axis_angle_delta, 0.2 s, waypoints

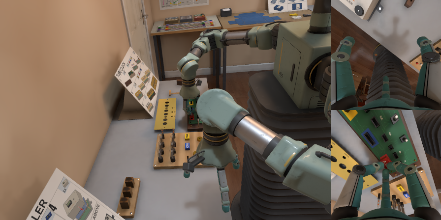R 451 -190 65, 0 0 -100, -43 90 0, 8, tips 0 -13 145, 10 6 145, -10 6 145. L 394 362 202, 0 0 -100, 94 -34 0, 142, tips 0 82 147, 71 -41 147, -71 -41 147. Base. Camera 446 815 732, 11 -83 -54, -99 -5 -11

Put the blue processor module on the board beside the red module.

right position: 0.1 1.1 1.2; rotation: -0.12 0.14 0.98 0.5; gripper: 2.0; thumb: 0.0 -0.5 0.1; index: 0.6 0.3 0.1; middle: -0.6 0.4 0.1
left position: -0.1 0.0 0.0
base: 0.0 0.0 0.0
